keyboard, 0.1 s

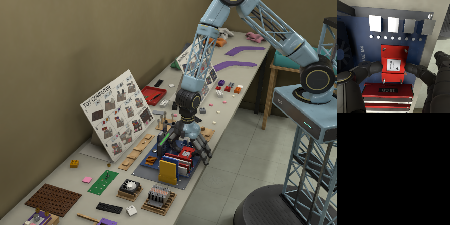R 94 1005 1366, 1 100 -1, 93 -1 -38, 49, tips 0 -37 160, 30 103 172, 0 35 163, -30 104 172. Camera 1015, 1 50 87, 100 -1 0

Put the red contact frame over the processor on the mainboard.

> r6 x1 index 0 1 0 ring 0 1 0
